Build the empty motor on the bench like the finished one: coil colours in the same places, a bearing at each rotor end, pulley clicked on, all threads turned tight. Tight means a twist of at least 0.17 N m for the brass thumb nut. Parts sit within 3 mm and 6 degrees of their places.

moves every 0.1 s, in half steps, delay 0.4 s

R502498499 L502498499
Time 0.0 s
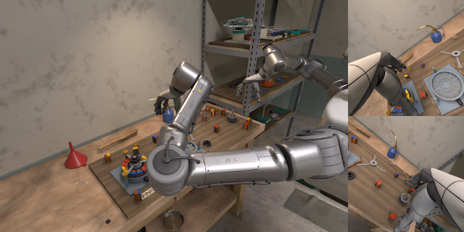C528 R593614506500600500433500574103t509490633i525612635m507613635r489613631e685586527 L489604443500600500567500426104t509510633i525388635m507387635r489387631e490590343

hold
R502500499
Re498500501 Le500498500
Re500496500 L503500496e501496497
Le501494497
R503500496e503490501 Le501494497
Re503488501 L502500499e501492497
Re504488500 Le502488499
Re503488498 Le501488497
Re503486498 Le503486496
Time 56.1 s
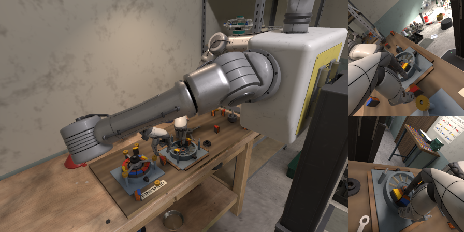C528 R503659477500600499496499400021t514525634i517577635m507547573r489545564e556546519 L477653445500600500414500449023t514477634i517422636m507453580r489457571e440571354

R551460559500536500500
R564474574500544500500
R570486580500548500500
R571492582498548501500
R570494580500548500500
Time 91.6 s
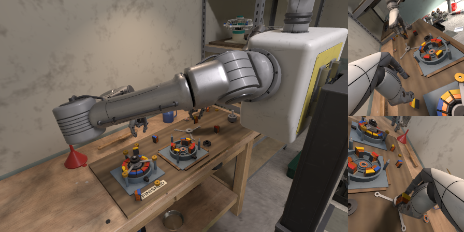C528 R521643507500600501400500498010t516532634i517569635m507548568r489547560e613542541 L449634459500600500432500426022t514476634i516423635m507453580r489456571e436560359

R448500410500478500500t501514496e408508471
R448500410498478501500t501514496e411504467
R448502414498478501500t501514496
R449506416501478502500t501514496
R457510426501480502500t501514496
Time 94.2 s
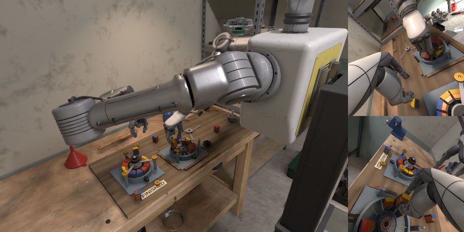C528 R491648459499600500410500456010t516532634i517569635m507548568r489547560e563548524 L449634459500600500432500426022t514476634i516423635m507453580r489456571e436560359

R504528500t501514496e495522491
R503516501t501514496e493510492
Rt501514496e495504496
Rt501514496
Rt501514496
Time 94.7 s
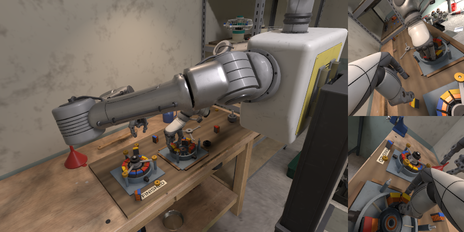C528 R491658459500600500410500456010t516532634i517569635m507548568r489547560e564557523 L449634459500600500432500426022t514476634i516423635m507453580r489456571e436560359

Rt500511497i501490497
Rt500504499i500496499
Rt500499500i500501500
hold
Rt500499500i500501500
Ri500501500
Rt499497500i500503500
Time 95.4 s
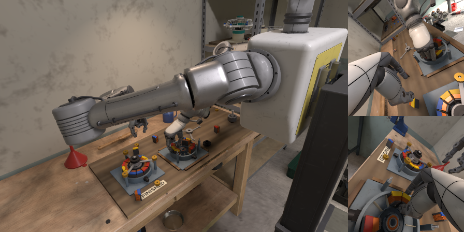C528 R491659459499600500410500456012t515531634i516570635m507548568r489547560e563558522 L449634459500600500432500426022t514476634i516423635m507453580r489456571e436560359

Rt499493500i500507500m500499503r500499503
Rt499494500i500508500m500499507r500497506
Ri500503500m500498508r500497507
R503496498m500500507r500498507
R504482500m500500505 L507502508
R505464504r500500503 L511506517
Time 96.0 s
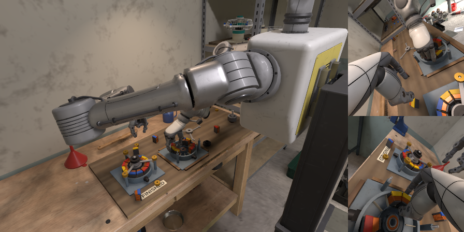C528 R490659459499600500410500456020t514526634i517576635m507548570r489546562e563558522 L449634459500600500432500426022t514476634i516423635m507453580r489456571e436560359

R517452527500504500500m500500502 L515512526
R530450554500508500500 L516514532
R541460578500512500500 L518516536
R547474588500514500500 L519514535
R550486594499514498500 L519514535
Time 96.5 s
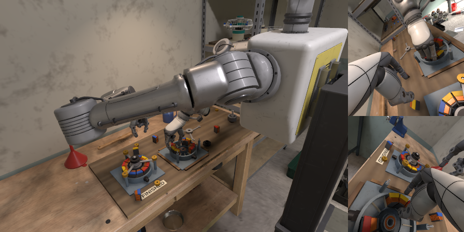C528 R491654460499600501410500456022t514524634i517578635m507547579r489543571e563555523 L450635462500600500432500427022t514476634i516423635m507453580r489456571e437561360

R550490594499514498500 L519514535
R549492596500514500500 L517516534
R548492595500512500500 L517514534
R549494596500512500500e567480518 L517514534
R549496596502514499500 L517514534
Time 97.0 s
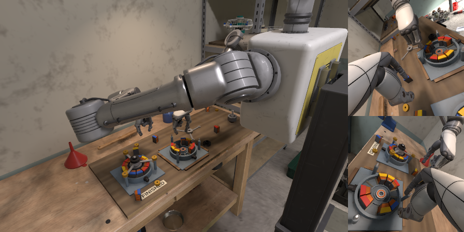C528 R502647482500600500406500467022t514524634i517578635m507547580r489543571e580546533 L454640471500600500432500427022t514476634i516423635m507453580r489456571e438566369

R549496596502514499500 L517516534
R550498594500514500500 L518518533
R548498595500514500500 L517518531
R548500595500514500500 L515518531
R548500595500514500500 L514520529
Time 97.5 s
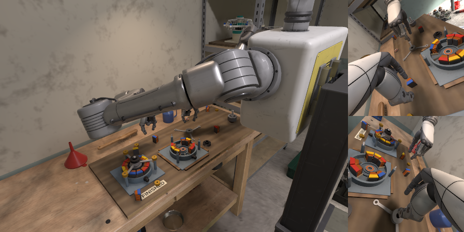C528 R514645508499600501402500479022t514524634i517578635m507547580r489543571e601541540 L458644481500600500432500427022t514476634i516423635m507453580r489456571e440570379

R547500593500514500500 L513522527
R547502593502514499500 L511520519
R547504593502514499500 L506516510
R547504593500514500500 L504508503
R547504593500514500500 L501502497
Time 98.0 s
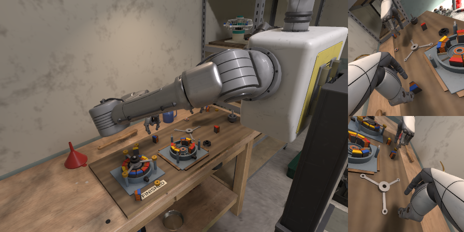C528 R527645534499600500400499491022t514524634i517578635m507547580r489543571e618539541 L462650490500600500432500427022t514476634i516423635m507453580r489456571e444574388

R547506593502514499500
R546510591502514499500
R543514590500512500500
R542518584500512500500 L501498497
R534520566502510499500
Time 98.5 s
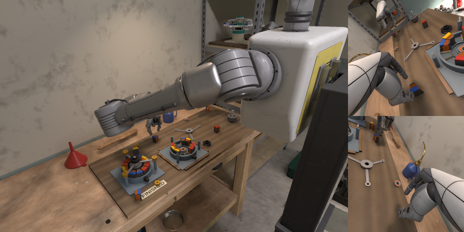C528 R540647560499600500400499504022t514524634i517578635m507547580r489543571e627539540 L463653492500600500432500426022t514476634i516423635m507453580r489456571e446577392

R523518546503508501500
R513510523
R505500504502502499500
hold
hold
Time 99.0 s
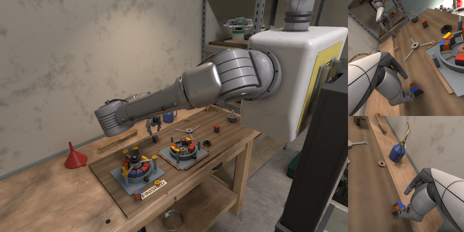C528 R550652582500600500401500515022t514524634i517578635m507547580r489543571e628543540 L463653492500600500432500426022t514476634i516423635m507453580r489456571e446577392

hold
hold
R500498496
R499498494
hold
hold
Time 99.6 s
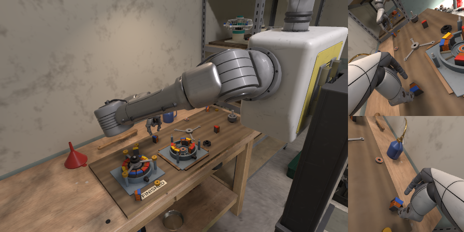C528 R551653584500600500401500516022t514524634i517578635m507547580r489543571e627545540 L463653492500600500432500426022t514476634i516423635m507453580r489456571e446577392

hold
R497512495500502500500
R497528495
R499542494
R501544497
R500530496
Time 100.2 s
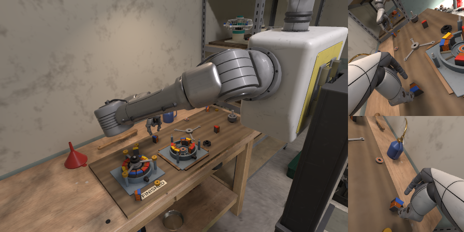C528 R551653584500600500401500516022t514524634i517578635m507547580r489543571e627545540 L463653492500600500432500426022t514476634i516423635m507453580r489456571e446577392

hold
R500498496
hold
Rt500502500
Rt501505500i500496500
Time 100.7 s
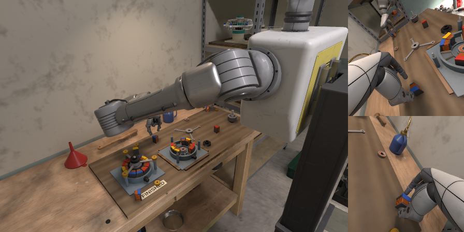C528 R551663583500600500401500517022t514524634i517578635m507547580r489543571e625554539 L463653492500600500432500426022t514476634i516423635m507453580r489456571e446577392

hold
Rt501504500
Rt501504500i500497500
Ri500497500
Rt500499500i500496500
hold
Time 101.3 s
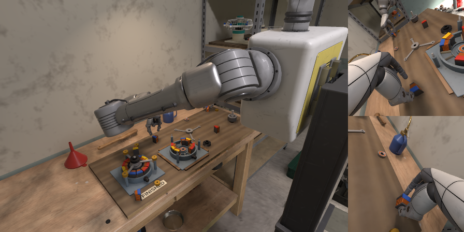C528 R551663583500600500401500517017t515528634i517575635m507547580r489543571e626554539 L463653492500600500432500426022t514476634i516423635m507453580r489456571e446577392

Ri500496500
Rt500499500i500496500
Ri500499500
Rt500506499i500496499
Rt501511497i501492497m500500497r500500497
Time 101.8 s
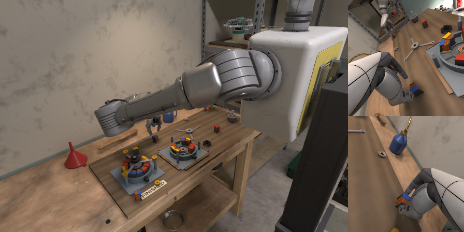C528 R551663583500600500401500517013t515529634i517571635m507547580r489543571e626554539 L463653492500600500432500426022t514476634i516423635m507453580r489456571e446577392

Rt501515496i501488496
R501494497t501513497i502488496m500500496r500500497
R499474494500492500500t501513497m500500497r500500497
R497452486500484500500t501513497i502488496m500500497r500500497
R488436461500470500500t500513497m500500497r500500497
R479430434500460500500t500513497m500500497r500501497
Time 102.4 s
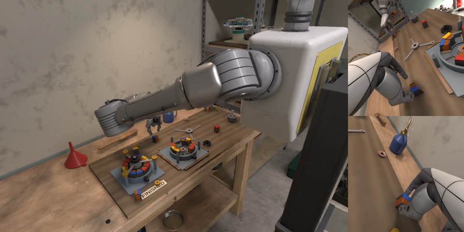C528 R551663583500600500401500517010t515531634i517568635m507547578r489543569e626554539 L463653492500600500432500426022t514476634i516423635m507453580r489456571e446577392

R473436414500454500500t501513497m500500497r500501497
R471448406499454498500t501513497m500500497r500501497
R468462401497454499500t501513497m500500497r500501498
R467468399497454499500t501513497m500501497
R468474397499452498500t501513496r500502499
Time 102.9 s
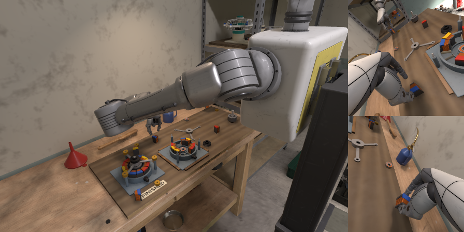C528 R548651576500600501400500497010t515531634i517568635m507547573r489544564e626543540 L463653492500600500432500426022t514476634i516423635m507453580r489456571e446577392

R467476395500452500500t501513496m500501499
R466480393498454501500t501513496
R466484393497452499500t500513497
R466486393499452498500t500513497
R465488396499454498500t500513497
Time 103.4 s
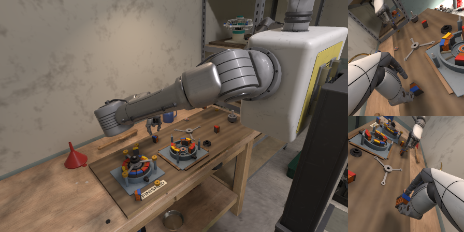C528 R540642551500600501410500456011t515531634i517568635m507548568r489546561e620532541 L463653492500600500432500426022t514476634i516423635m507453580r489456571e446577392

R466490393499454498500t500513497
R467492395498454501500t500513497
R467494395498454501500t500513496
R465498396500454500500t500513496
R465498396500454500500t500513496
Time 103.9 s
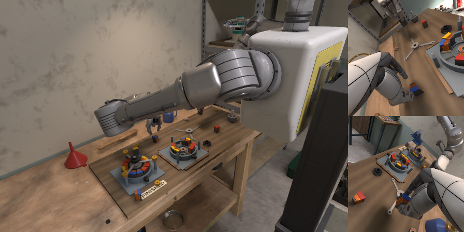C528 R531638524500600501436500423011t515531634i517568635m507548568r489547560e606528540 L463653492500600500432500426022t514476634i516423635m507453580r489456571e446577392

R468500397499454498500t500513497
R468502397499454498500t500513497
R468506397500454500500t500513497
R467508399500454500500t500513497
R470512400500456500500t500513496
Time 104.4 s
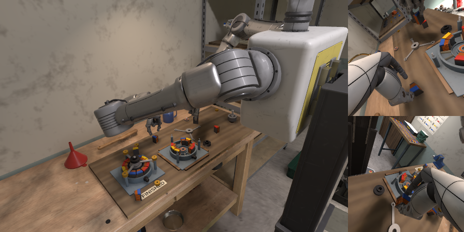C528 R521638497499600501474501403011t515531634i517568635m507548568r489547560e584527535 L463653492500600500432500426022t514476634i516423635m507453580r489456571e446577392

R471516402498456501500t500513496
R472520408498458501500t500513496
R478524428500466500500t500513497
R486524450500476500500t500513497
R495514475501486502500t500513497
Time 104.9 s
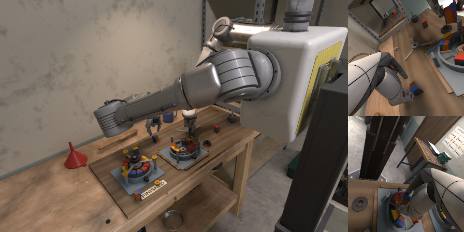C528 R512640470500600501517501401011t515531634i517568635m507548568r489547560e559530521 L463653492500600500432500426022t514476634i516423635m507453580r489456571e446577392

R502502492t500513497
Rt500513496
Rt500513496
Rt499513496
Rt499513497
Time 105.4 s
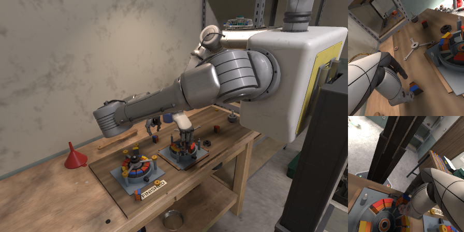C528 R507646453500600500543500410011t515531634i517568635m507548568r489547560e544537508 L463654492500600500432500426022t514476634i516423635m507453580r489456571e446577392

R503498501t499513497
R505498502t499513497
Rt499513496
R505498502t499513496
Rt499513496
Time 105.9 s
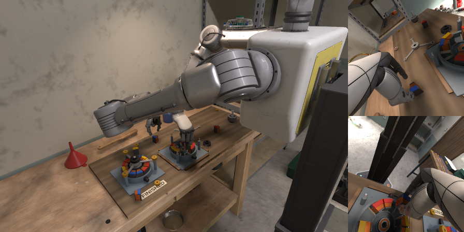C528 R507646453500600501543501410011t515531634i517568635m507548568r489547560e544537507 L463653492500600500432500426022t514476634i516423635m507453580r489456571e446577392

Rt499513497
R504502500t499513497 L504506500e501500511
R505508502t499513497i502488497 L508518502
R508516502t499513496 L506528503
R505522502499500503500t499513496 L506530503
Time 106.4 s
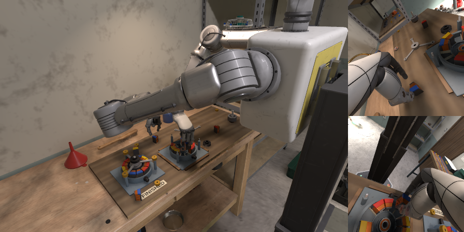C528 R507646453500600501543501410011t515531634i517568635m507548568r489547560e544537508 L463653492500600500432500426022t514476634i516423635m507453580r489456571e446577392

R504530500t499513496 L505528502
R502536499t499512497 L503524498
R503536498t499512497e504550500 L503516498
R503532498t499512497e508550502
R503522501500500500500t499513497e508540502
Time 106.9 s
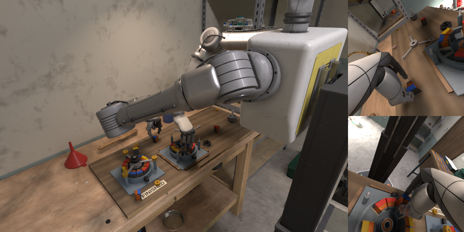C528 R508650454499600500543501410011t515531634i517568635m507548568r489547560e544540508 L464659493500600500432500427022t514476634i516423635m507453580r489456571e448579394

R503508501t499513497
Rt499513496 L503498498500498500500
Rt499513496
Rt499513496
Rt499506498i501494498 Lt501497500i500502500
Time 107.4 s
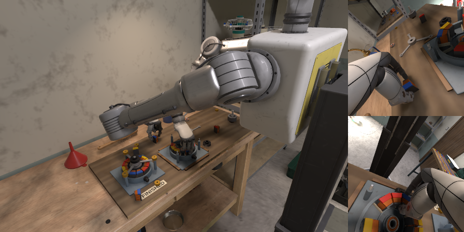C528 R507659453499600500544500410011t515531634i517568635m507548568r489547560e545550508 L464663493500600500432500426022t514476634i516423635m507453580r489456571e449582394

R504500500t500500501i500500501 Lt501496500i500504500
Rt500499500i500501500
Lt501497500i500504500
Ri500501499 Lt501497500i500504500
Rt500499500i500501500 Li500504500
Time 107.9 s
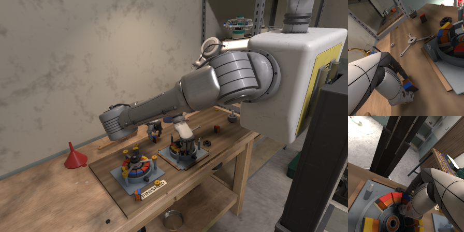C528 R507659453499600500543500410011t515531634i517568635m507548568r489547560e546550508 L464663492500600500433500426021t514476634i516423635m507453580r489456571e449582394

Rt499495500i500506500m500500501 Lt501497500i500504500
Rt499494500i500508500m500499506r500498505 Li500504500
Rt499496500i499506500r500497507 Lt500501500i500501500
Rm500500507r500497507 Lt500495499i500505498m500500499r500500499
Rm499500506r500499506 Lt501489497i502510497m500500497r500500497
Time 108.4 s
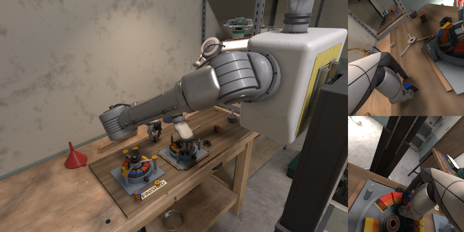C528 R508659453499600500543500410014t515529634i517570635m507548568r489547560e546550508 L464663493500600500433500426013t515470634i517429635m507453580r489456571e449582394

Rm499500505 Lt501486496i502513496m500500496
R502490499 L504488500t501487497r500500497
R503474501m500500502r500500501 L504472500501496502500t501487497m500500497r500500497
R510454510500510500500 L508452493501488502500t501487497m500500497r500500497
R524438528500528500500 L518436483500482500500t501487497m500500497r500500497
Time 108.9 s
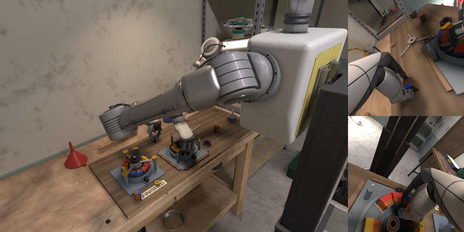C528 R508659453499600500543500410023t514523634i516578635m507547577r489543569e546550508 L464663493500600500433500426011t515469634i517431635m507453579r489456570e449582394

R541440546500544500500 L530432472500478500500t501487496m500500497r500499497
R556454565500552500500 L540438462500478500500t501487496m500500497r500499497
R568472577497556499500 L547450453500478500500t501487496m500500497r500499497
R568482581497556499500 L552460449499476498500t501488497m500500497r500499498
R568492581499556498500 L554470445499476498500t501488497m500499498
